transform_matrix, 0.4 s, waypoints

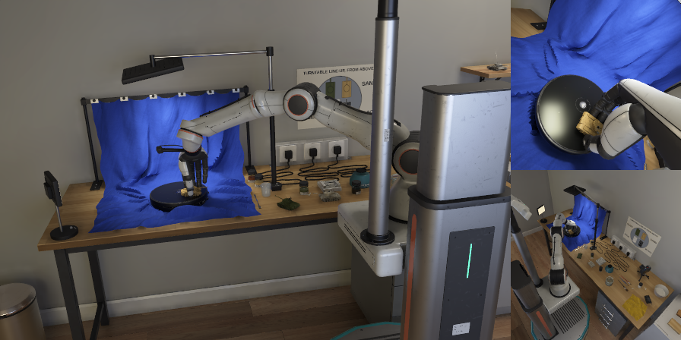R 586 631 66, 0 0 -100, 100 2 0, 41, tips 22 34 177, 30 97 178, 6 96 178, -17 94 172, -39 93 155. Base. Camera -1136 649 757, 93 -15 -35, -17 -98 -4
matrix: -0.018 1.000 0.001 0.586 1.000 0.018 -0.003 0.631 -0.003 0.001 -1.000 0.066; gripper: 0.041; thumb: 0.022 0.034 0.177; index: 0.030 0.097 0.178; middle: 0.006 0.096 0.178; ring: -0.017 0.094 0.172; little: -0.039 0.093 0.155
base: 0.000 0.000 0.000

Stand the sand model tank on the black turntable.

matrix: -0.025 1.000 0.000 0.586 1.000 0.025 -0.012 0.631 -0.012 0.000 -1.000 0.066; gripper: 0.049; thumb: 0.021 0.029 0.177; index: 0.030 0.102 0.178; middle: 0.006 0.102 0.177; ring: -0.018 0.100 0.172; little: -0.039 0.100 0.155
